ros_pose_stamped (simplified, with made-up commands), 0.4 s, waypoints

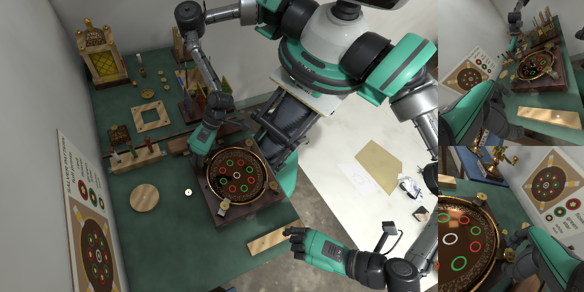R 503 -67 100, -2 -1 -100, 98 22 -2, 36, tips 15 21 124, 24 72 126, 6 72 125, -10 40 66, -22 40 59. L 516 320 178, 5 -18 -98, -24 95 -18, 48, tips 15 -4 125, 15 -89 125, 6 -44 74, -9 -40 66, -21 -39 59. Base. Camera 755 188 805, -40 -31 -86, -71 70 8
right_pose: {position: {x: 0.5031, y: -0.0671, z: 0.0997}, orientation: {x: -0.625, y: -0.781, z: 0.011, w: 0.002}}
right_gripper: {position: 0.0358}
right_thumb: {thumb_x: 0.0148, thumb_y: 0.0214, thumb_z: 0.1241}
right_index: {index_x: 0.0237, index_y: 0.0722, index_z: 0.1256}
right_middle: {middle_x: 0.0062, middle_y: 0.0721, middle_z: 0.1250}
right_ring: {ring_x: -0.0098, ring_y: 0.0403, ring_z: 0.0655}
right_little: {little_x: -0.0219, little_y: 0.0397, little_z: 0.0590}
left_pose: {position: {x: 0.5160, y: 0.3196, z: 0.1783}, orientation: {x: -0.122, y: 0.988, z: -0.091, w: 0.012}}
left_gripper: {position: 0.0478}
left_thumb: {thumb_x: 0.0152, thumb_y: -0.0038, thumb_z: 0.1245}
left_index: {index_x: 0.0151, index_y: -0.0893, index_z: 0.1255}
left_middle: {middle_x: 0.0065, middle_y: -0.0440, middle_z: 0.0740}
left_ring: {ring_x: -0.0094, ring_y: -0.0402, ring_z: 0.0658}
left_little: {little_x: -0.0214, little_y: -0.0391, little_z: 0.0594}
base: {forward: 0.0000, left: 0.0000, turn_left: 0.000}

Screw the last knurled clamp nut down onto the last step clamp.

right_pose: {position: {x: 0.5041, y: -0.0673, z: 0.1006}, orientation: {x: -0.435, y: -0.900, z: 0.007, w: 0.002}}
right_thumb: {thumb_x: 0.0146, thumb_y: 0.0214, thumb_z: 0.1241}
right_index: {index_x: 0.0237, index_y: 0.0721, index_z: 0.1256}
right_middle: {middle_x: 0.0060, middle_y: 0.0728, middle_z: 0.1250}
right_ring: {ring_x: -0.0098, ring_y: 0.0402, ring_z: 0.0652}
right_little: {little_x: -0.0209, little_y: 0.0387, little_z: 0.0599}
left_pose: {position: {x: 0.5161, y: 0.3202, z: 0.1783}, orientation: {x: -0.121, y: 0.989, z: -0.088, w: 0.012}}
left_gripper: {position: 0.0463}
left_thumb: {thumb_x: 0.0153, thumb_y: -0.0039, thumb_z: 0.1245}
left_index: {index_x: 0.0151, index_y: -0.0897, index_z: 0.1255}
left_middle: {middle_x: 0.0065, middle_y: -0.0440, middle_z: 0.0741}
left_ring: {ring_x: -0.0095, ring_y: -0.0403, ring_z: 0.0658}
left_little: {little_x: -0.0213, little_y: -0.0391, little_z: 0.0600}
base: {forward: -0.0001, left: -0.0003, turn_left: -0.001}
